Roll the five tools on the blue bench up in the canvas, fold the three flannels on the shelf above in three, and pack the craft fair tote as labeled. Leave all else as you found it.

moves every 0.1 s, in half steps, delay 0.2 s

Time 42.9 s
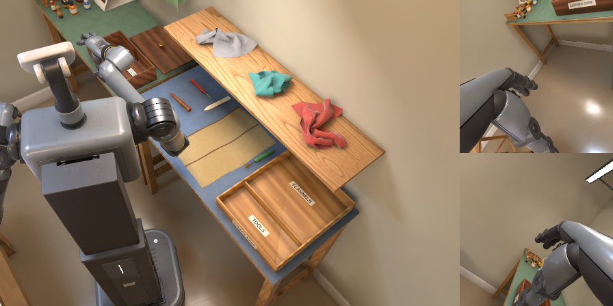C555 R384770541462586534443449564096t517487622i529606623m506607625r482607621e465803466 L307813490502600491526491404096t517513622i529394623m506393625r482393621e321798389

R594606461471498465500e523506447
R581588458473496471500e519504453
R567570459476496475500e515502461
R553552465480496480500e513500470
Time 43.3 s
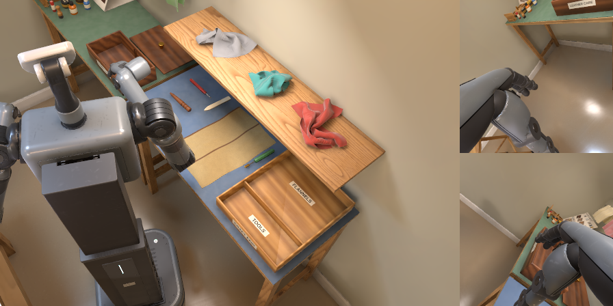C555 R409801532492599509433488573096t517487622i529606623m506607625r482607621e472806449 L307813490502600491526491404096t517513622i529394623m506393625r482393621e321798389

R544538472484496485500e509500478
R530526480490496490500e506500485
R514514489495498494500
R505504496
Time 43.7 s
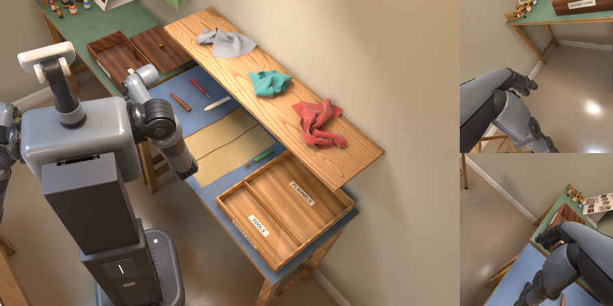C555 R420811525504600496430505571096t517487622i529606623m506607625r482607621e474806444 L307813490502600491526491404096t517513622i529394623m506393625r482393621e321798389

hold
hold
hold
B500500495
B500500487
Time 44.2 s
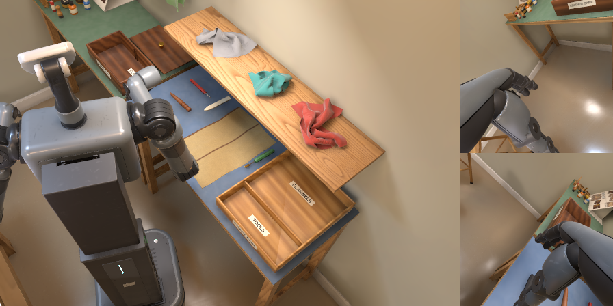C555 R422813523507600494430509570096t517487622i529606623m506607625r482607621e474806443 L307813490502600491526491404096t517513622i529394623m506393625r482393621e321798389

B500500476
R503500500 B500500467
B500500459
L504500502 B500500452
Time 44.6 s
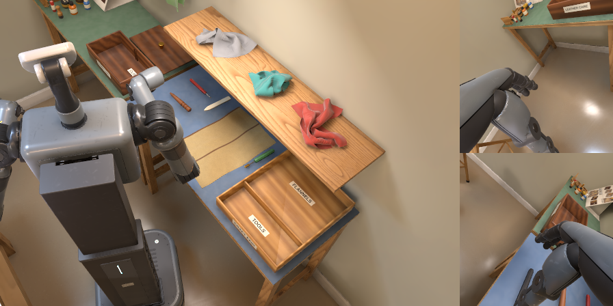C555 R427813523506600494433509574096t517487622i529606623m506607625r482607621e475806441 L310813494502600491521491403096t517513622i529394623m506393625r482393621e321798392

R502500499 B500500445
B500500439
B500500434
B500500429
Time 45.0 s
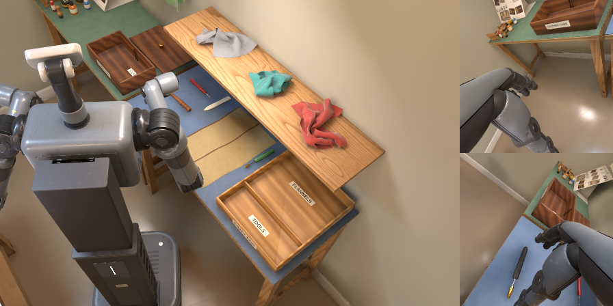C555 R444813518505600493445509583096t517487622i529606623m506607625r482607621e479806432 L325813508500600491507491401096t517513622i529394623m506393625r482393621e319798404

B500500423
B500500420
R502500499 B500500417
B500500416
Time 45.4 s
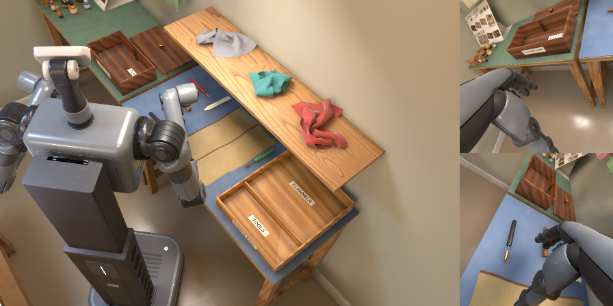C555 R467813508504600492464509593096t517487622i529606623m506607625r482607621e482806416 L348813524498600491485491402096t517513622i529394623m506393625r482393621e320798423

B500500415
B500500416
B500500417
B500500420
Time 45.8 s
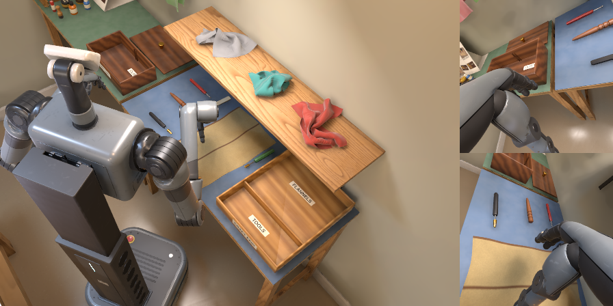C555 R492813488501600491491509599096t517487622i529606623m506607625r482607621e481806393 L382813536496600492458491409096t517513622i529394623m506393625r482393621e328798449

B500500424
B500500428
B500500433
B500500439
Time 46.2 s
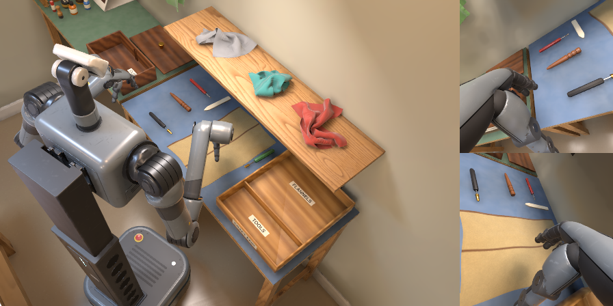C555 R508813467499600491514509599096t517487622i529606623m506607625r482607621e475806377 L411813539494600493439491421096t517513622i529394623m506393625r482393621e340798467

R498500501 B500500446
B500500453
B500500461
L498500501 B500500469
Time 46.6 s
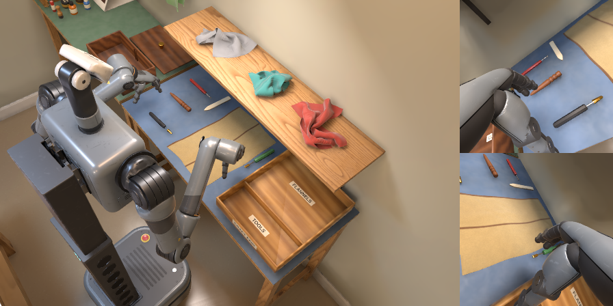C555 R515813452498600491528509596096t517487622i529606623m506607625r482607621e471806369 L431813537493600494428491431096t517513622i529394623m506393625r482393621e348798475

R498498501 B500500478
B500500487
R500500503 L497500500
hold
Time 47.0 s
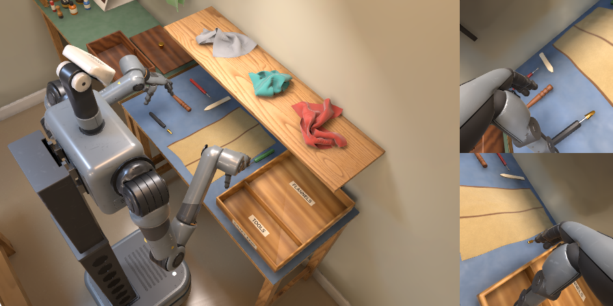C555 R519813442497600492536509593096t517487622i529606623m506607625r482607621e466806363 L442813535493600495422491438096t517513622i529394623m506393625r482393621e355798481

L498500501
hold
hold
hold
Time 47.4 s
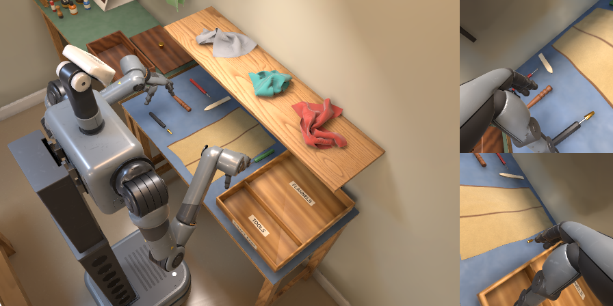C555 R519813442497600492537509593096t517487622i529606623m506607625r482607621e466806362 L442813535493600495422491438096t517513622i529394623m506393625r482393621e355798481

R500506500 L500506500
R500518500e500518500 L500518500e500518500
R500536500e500536500 L500536500e500536500
R500548500e499544498 L500548500e499544498
R500552500e495542496 L500550500e498542497
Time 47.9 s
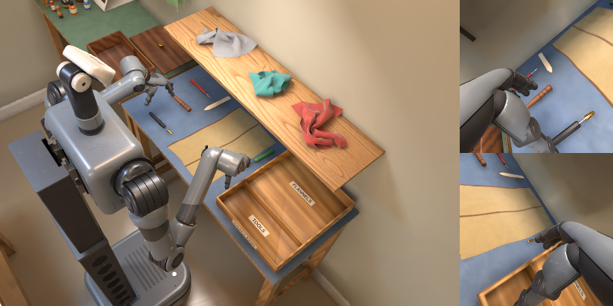C555 R519816442497600492537509593096t517487622i529606623m506607625r482607621e466809362 L442816535493600495422491438096t517513622i529394623m506393625r482393621e355802481

R499546498e499542498 L499544498e499542498
R499542498e500544500 L499544498e500544500
R500536500e504544502 L500538500e502544503
R500524500e506536505 L500524500e504536505
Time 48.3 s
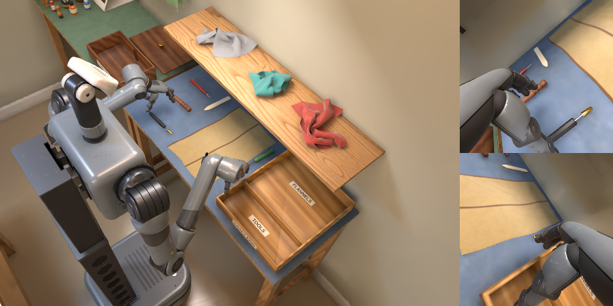C555 R519825442497600491537509593096t517487622i529606623m506607625r482607621e465816362 L442825535493600495422491438096t517513622i529394623m506393625r482393621e355808480

hold
hold
R500498500
hold
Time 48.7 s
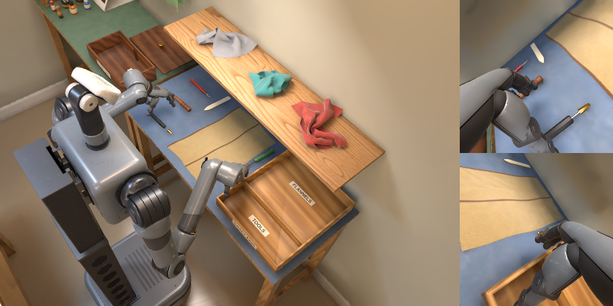C555 R519831442497600491537509593096t517487622i529606623m506607625r482607621e466824362 L442831535493600495422491438096t517513622i529394623m506393625r482393621e355816481

hold
R496502511500496500500t500505501i500496501m500495500r500495500 L500502500t500496501i500504501m500505500r500505500
R491504522500492500500t500510502i499490501m500489500r501489500 L500504500t500490502i499510501m500511500r501511500
R487506535500486500500t500510501i499489501m500488500r501488500 L497506500502498499500t500490501i499511501m500512500r501512500
